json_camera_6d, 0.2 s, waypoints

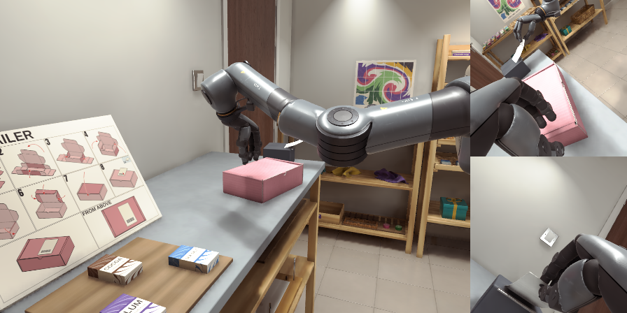R 296 -85 1403, -77 50 40, -56 -83 -2, 0, tips 17 41 122, 24 54 123, 6 55 123, -13 51 120. L 39 2 998, 8 98 20, -51 21 -84, 30, tips 17 -24 123, 26 -70 125, 6 -70 125, -15 -70 121. Base. Camera 1240, -1 -97 -24
{"right": {"position": [0.296, -0.085, 1.403], "rotation": [-0.320, 0.234, -0.918, -0.555, -0.831, -0.019], "gripper": 0.000, "thumb": [0.017, 0.041, 0.122], "index": [0.024, 0.054, 0.123], "middle": [0.006, 0.055, 0.123], "ring": [-0.013, 0.051, 0.120]}, "left": {"position": [0.039, 0.002, 0.998], "rotation": [0.860, 0.039, -0.509, -0.505, 0.214, -0.836], "gripper": 0.030, "thumb": [0.017, -0.024, 0.123], "index": [0.026, -0.070, 0.125], "middle": [0.006, -0.070, 0.125], "ring": [-0.015, -0.070, 0.121]}, "base": [0.000, 0.000, 0.000]}

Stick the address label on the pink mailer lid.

{"right": {"position": [0.309, -0.106, 1.379], "rotation": [-0.349, 0.231, -0.908, -0.503, -0.864, -0.027], "gripper": 0.000, "thumb": [0.018, 0.048, 0.120], "index": [0.023, 0.049, 0.122], "middle": [0.006, 0.052, 0.122], "ring": [-0.013, 0.051, 0.120]}, "left": {"position": [0.026, 0.005, 0.989], "rotation": [0.864, 0.040, -0.501, -0.498, 0.213, -0.841], "gripper": 0.030, "thumb": [0.017, -0.023, 0.123], "index": [0.026, -0.070, 0.125], "middle": [0.006, -0.071, 0.125], "ring": [-0.015, -0.070, 0.121]}, "base": [0.000, 0.000, 0.000]}
